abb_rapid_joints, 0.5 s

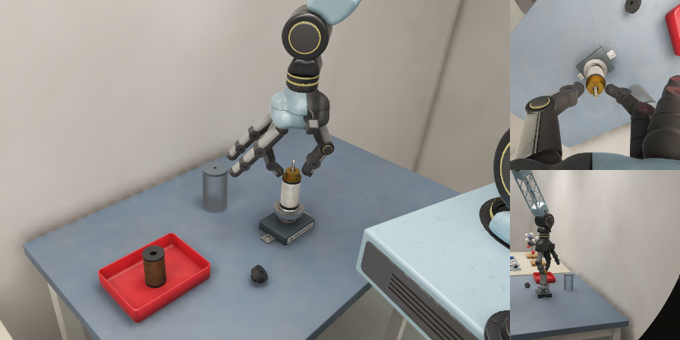R joints 20 21 45 135 -29 32 -19, 472 147 961, 0 -1 -100, 39 92 0, 37, tips 0 -31 176, 30 123 158, 0 29 178, -30 124 157. Torso joints 514. Camera -181 629 1453, 73 -44 -53, -48 -87 5
MoveAbsJ [19.7,21.3,44.6,135.4,-29.0,32.5,-19.2], vmax, fine, tool0;
g_MoveTo 37.1;
Set_thumb [0.0,-31.3,175.9];
Set_index [30.3,123.1,158.5];
Set_middle [0.0,29.1,178.2];
Set_ring [-30.3,124.4,156.8];
Set_torso [513.9];

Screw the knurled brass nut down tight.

MoveAbsJ [19.2,21.2,44.1,135.5,-28.6,32.3,-17.8], vmax, fine, tool0;
g_MoveTo 26.1;
Set_thumb [0.0,-26.4,175.9];
Set_index [30.3,125.5,156.8];
Set_middle [0.0,24.1,178.1];
Set_ring [-30.3,124.0,157.6];
